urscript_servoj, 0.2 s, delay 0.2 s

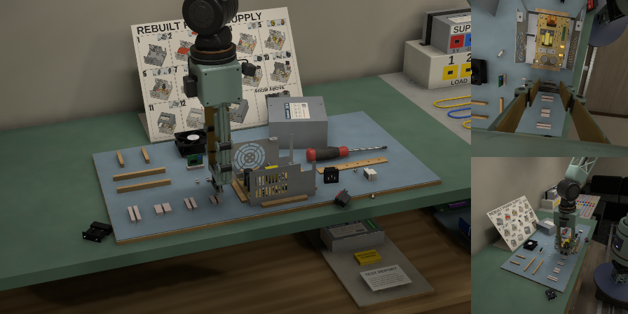R joints -24 31 118 -1 32 142, 628 258 94, 0 -1 -100, -88 47 0, 55. Torso joints 67. Base. Camera -385 1157 816, 65 -61 -46, -69 -72 -3
servoj([-0.4106, 0.5352, 2.0600, -0.0121, 0.5514, 2.4770])
rq_move(176)
set_torso([0.067])
set_base([0.000, 0.000, 0.0000])

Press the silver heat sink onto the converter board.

servoj([-0.3084, 0.4344, 2.1361, -0.0041, 0.5774, 2.3662])
rq_move(187)
set_base([0.000, 0.000, -0.0001])
